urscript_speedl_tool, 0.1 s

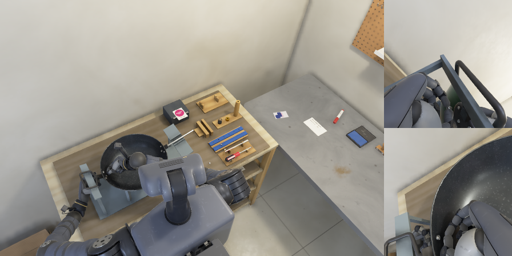R -370 1295 761, -77 54 -33, -2 49 87, 0, tips 17 40 106, 19 51 108, 6 44 68, -10 41 61, -21 40 55. L -408 1317 747, 83 -31 46, 50 9 -86, 0, tips 18 -36 106, 19 -55 107, 7 -43 68, -10 -41 60, -21 -40 55. Base. Camera 1478, 1 78 62, 100 -2 0

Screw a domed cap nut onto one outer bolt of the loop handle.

speedl(in_tool([0.000, 0.000, 0.000, 0.00, 0.00, 0.00]), a=5) # right
rq_move(255) # right
set_thumb([0.000, 0.000, 0.000]) # right
set_index([0.000, 0.000, 0.000]) # right
set_middle([0.000, 0.000, 0.000]) # right
set_ring([0.000, 0.000, 0.000]) # right
set_little([0.000, 0.000, 0.000]) # right
speedl(in_tool([0.007, -0.012, 0.014, 0.00, 0.16, 0.23]), a=5) # left
rq_move(255) # left
set_thumb([0.000, 0.000, 0.000]) # left
set_index([0.000, 0.000, 0.000]) # left
set_middle([0.000, 0.000, 0.000]) # left
set_ring([0.000, 0.000, 0.000]) # left
set_little([0.000, 0.000, 0.000]) # left
set_base([0.000, 0.000, 0.00])
